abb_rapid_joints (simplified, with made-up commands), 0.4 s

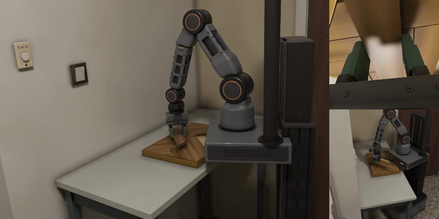R joints 19 25 140 1 15 48, 334 -91 63, 0 1 -100, -93 -37 -1, 48. Torso joints 533. Base. Camera 44 1382 602, 22 -94 -27, -98 -21 -7
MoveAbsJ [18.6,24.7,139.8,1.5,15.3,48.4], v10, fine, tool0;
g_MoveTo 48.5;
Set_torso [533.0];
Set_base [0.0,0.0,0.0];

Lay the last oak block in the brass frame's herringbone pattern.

MoveAbsJ [18.6,24.5,139.9,1.4,15.4,48.4], v150, fine, tool0;
g_MoveTo 38.4;
Set_base [-45.0,0.0,-0.1];
